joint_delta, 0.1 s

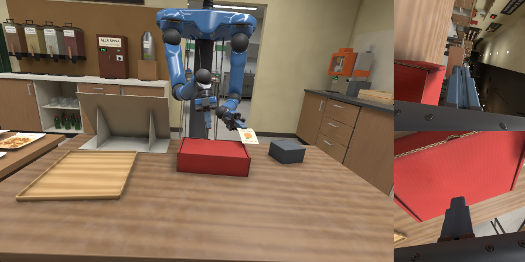R joints -23 26 91 -2 -90 29, 630 10 166, 44 16 -88, 7 98 20, 0. L joints -22 -11 102 -80 -43 -8, 552 185 140, 93 34 -11, 10 3 99, 0. Torso joints 677. Base. Camera 1473 -68 424, -95 3 -32, 1 100 6

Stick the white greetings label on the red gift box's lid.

R515530450509543491500 L434560443500468503499 B500500500
